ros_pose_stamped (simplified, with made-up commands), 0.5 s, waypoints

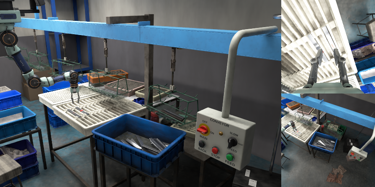R 415 -90 189, 0 0 -100, -91 41 0, 34. Base. Camera -483 -1936 942, 63 71 -33, 75 -67 0
pose: {position: {x: 0.4151, y: -0.0903, z: 0.1889}, orientation: {x: 0.545, y: -0.838, z: -0.001, w: 0.002}}
gripper: {position: 0.0339}
base: {forward: 0.0000, left: 0.0000, turn_left: 0.000}

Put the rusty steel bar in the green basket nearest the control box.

pose: {position: {x: 0.4055, y: -0.0735, z: 0.1469}, orientation: {x: 0.703, y: -0.711, z: -0.001, w: 0.002}}
